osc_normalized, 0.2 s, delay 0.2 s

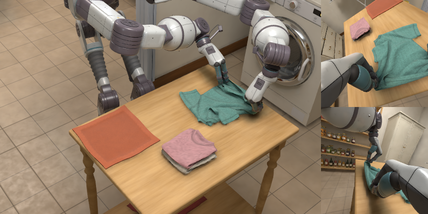R 638 260 838, 39 23 -89, 90 -30 31, 0, tips 20 52 153, 30 63 155, 4 59 153. L 853 282 854, -13 37 -92, -30 87 39, 0, tips 21 -51 153, 30 -61 154, 4 -58 153. Base. Camera 1913 -742 2073, -66 36 -66, 45 89 3

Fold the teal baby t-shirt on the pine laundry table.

[0.000, 0.000, 0.000, 0.000, 0.000, 0.000, 1.00, 0.000, 0.000, 0.000, 0.000, 0.000, 0.000, 0.000, 0.000, 0.000, -0.026, -0.024, -0.024, -0.064, -0.015, -0.107, 1.00, 0.000, 0.000, 0.000, 0.000, 0.000, 0.000, 0.000, 0.000, 0.000, 0.000, 0.000, 0.000]
